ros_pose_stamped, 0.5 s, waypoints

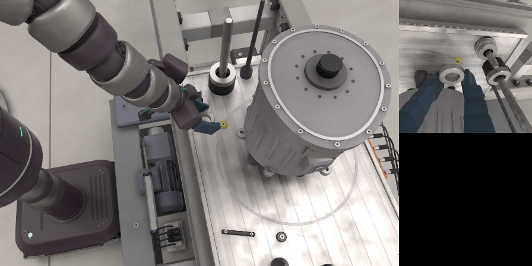R 671 -20 135, 45 23 -86, -30 95 10, 52. Camera 577 -437 906, 8 41 -91, 98 -19 0
pose: {position: {x: 0.6712, y: -0.0205, z: 0.1346}, orientation: {x: -0.134, y: 0.956, z: 0.086, w: 0.246}}
gripper: {position: 0.0524}

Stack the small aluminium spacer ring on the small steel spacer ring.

pose: {position: {x: 0.6706, y: 0.0963, z: 0.1341}, orientation: {x: -0.180, y: 0.948, z: 0.101, w: 0.242}}
gripper: {position: 0.0388}
